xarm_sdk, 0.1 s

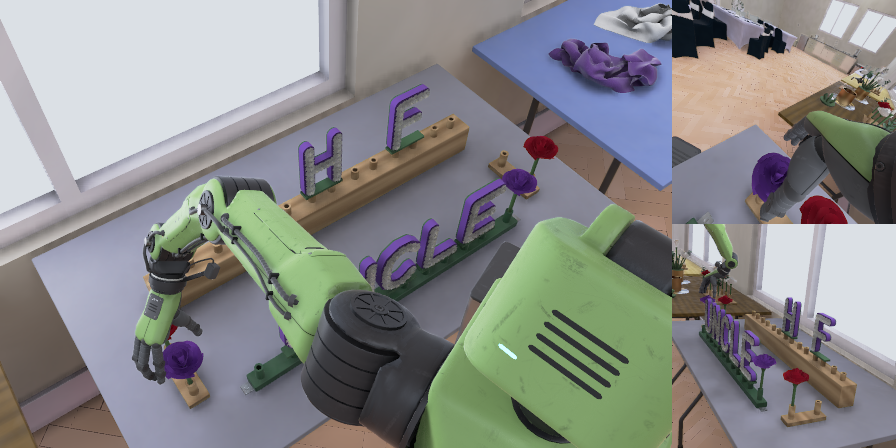R 24 -579 955, 0 22 -98, 100 3 0, 96, tips 15 -9 124, 21 102 125, 4 102 125, -12 103 121. Base. Camera 325 -31 2055, -51 -34 -79, -56 83 1
arm.set_servo_cartesian([24.1, -579.1, 954.6, 179.8, -12.5, 92.0])
arm.set_gripper_position(850)
arm.move_thumb(14.8, -8.8, 123.6)
arm.move_index(20.9, 102.2, 125.4)
arm.move_middle(3.9, 102.3, 125.1)
arm.move_ring(-12.1, 103.0, 121.3)
base.move(0.0, 0.0, 0.0)

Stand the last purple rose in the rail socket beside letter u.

arm.set_servo_cartesian([22.6, -578.5, 931.4, 179.9, -11.9, 84.0])
arm.set_gripper_position(847)
arm.move_thumb(14.9, -8.7, 123.5)
arm.move_middle(4.0, 102.0, 125.0)
arm.move_ring(-12.1, 103.2, 122.1)
